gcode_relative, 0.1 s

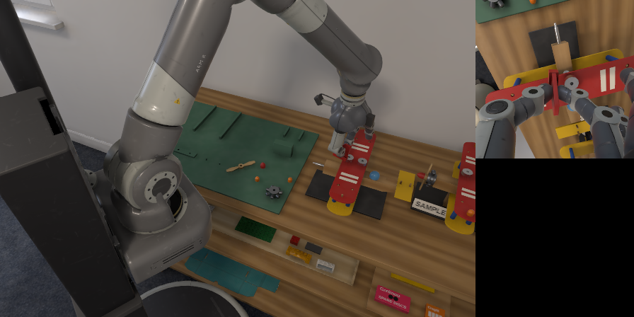R 616 -34 971, 11 3 -99, 96 25 11, 0, tips 0 -13 175, 30 95 176, 0 10 178, -30 95 176. Base. Camera -50 -518 1636, 40 63 -67, 84 -55 -2

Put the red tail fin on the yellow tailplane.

G91 G1 X15.5 Y-17.8 Z-0.1 A0.1 B-0.2 C1.8 S0.2
